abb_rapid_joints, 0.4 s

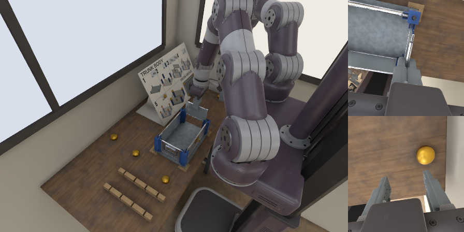R joints 46 34 47 95 0 4 -46, 274 -407 53, 0 0 -100, 1 -100 0, 58. L joints -51 54 -10 110 -1 26 53, 322 -130 154, 0 1 -100, 1 -100 -1, 5. Torso joints 838. Base. Camera 66 523 756, 35 -62 -70, -84 -54 5
T_ROB_R: MoveAbsJ [45.5,33.8,46.9,95.2,0.2,4.2,-46.2], vmax, fine, tool0;
T_ROB_R: g_MoveTo 58.0;
T_ROB_L: MoveAbsJ [-50.9,53.6,-9.8,110.2,-1.1,26.3,52.5], vmax, fine, tool0;
T_ROB_L: g_MoveTo 5.2;
Set_torso [838.4];
Set_base [0.0,0.0,0.0];

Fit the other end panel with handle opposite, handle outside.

T_ROB_L: MoveAbsJ [-50.9,59.9,-7.4,106.6,-1.5,21.6,52.9], vmax, fine, tool0;
T_ROB_L: g_MoveTo 0.0;
Set_base [-0.1,-0.1,0.0];
